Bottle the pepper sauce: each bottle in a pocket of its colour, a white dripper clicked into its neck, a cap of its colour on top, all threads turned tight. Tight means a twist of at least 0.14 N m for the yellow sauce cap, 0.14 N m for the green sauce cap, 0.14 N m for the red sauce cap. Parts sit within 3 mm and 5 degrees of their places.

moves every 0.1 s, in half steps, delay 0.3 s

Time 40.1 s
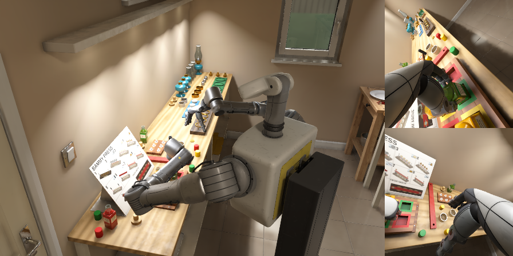C528 R509690608500600500426500568104t509490633i525612635m507613635r489613631e612665606 L479744570475596487483483403040t514478634i526422635m507422636r489453560e458694469

Lt500480495
Lt500480495
L500500496t500484497i499508499m500509497
L500498496t500495499i500503499m500503499
Lt500501500i500499500m500499500
hold
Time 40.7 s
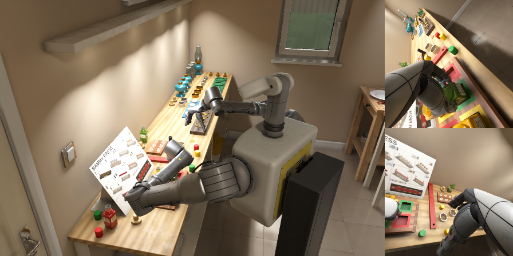C528 R509690608500600500426500568104t509490633i525612635m507613635r489613631e612665606 L479745571475596488483483403040t514478634i526422636m508422636r489453560e458694469

Li500499500m500499500
L501498497501500502500t500501500i500499500
L501494497t500503500i500497500m500497500
L501484497t499506500i500494500m500493500r500501503
L500466496t499508500i500491500m499491500r500501505
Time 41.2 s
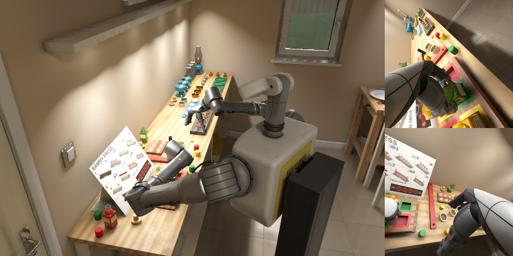C528 R509690608500600500426500568104t509490633i525612635m507613635r489613631e612665606 L479745570475596488483483403044t514480634i526420635m508420636r489453560e458694469

L497436492t499508500i500491500m499491500r500501506
L495410484502498499500t499505500r500501506
L488398462502496499500r500501505e460454485
L481400439501494497500r500502504
